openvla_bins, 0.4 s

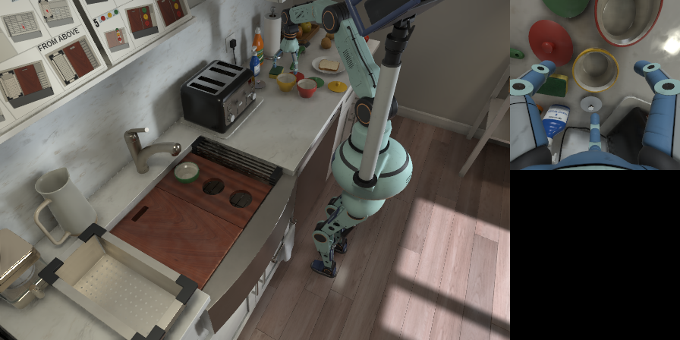R 174 -544 1749, 2 69 72, -57 60 -56, 124, tips 0 -70 146, 61 35 147, -61 35 147. Base. Camera 1299, -1 -69 -73

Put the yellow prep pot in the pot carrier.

125 127 130 128 128 128 222 128 128 128 128 128 128 128 128 128 128 128 128
